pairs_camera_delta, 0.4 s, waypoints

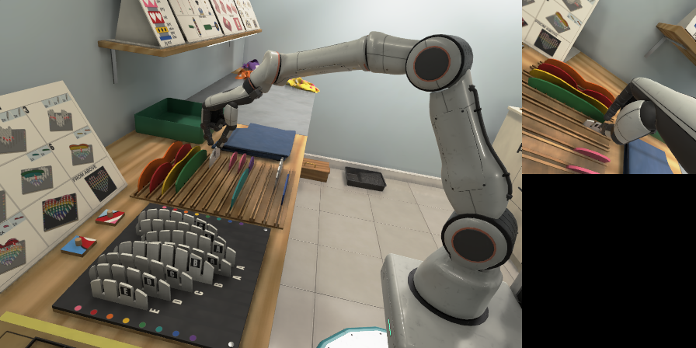R -143 -103 1015, -20 86 47, -94 -30 14, 0, tips 22 52 176, 23 82 178, 9 62 106, -14 57 94, -30 55 85. Base. Camera 1302, 12 -88 -46

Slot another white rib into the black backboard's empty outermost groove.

position x=-1 y=+1 z=-1 rotation rx=+0.1 ry=+0.0 rz=-0.1 thumb thumb_x=+0 thumb_y=-1 thumb_z=+1 index index_x=+0 index_y=+0 index_z=+0 middle middle_x=+0 middle_y=+0 middle_z=+0 ring ring_x=+0 ring_y=+0 ring_z=+0 little little_x=+0 little_y=+0 little_z=+0 | base forward=+0 left=+0 turn_left=+0.0
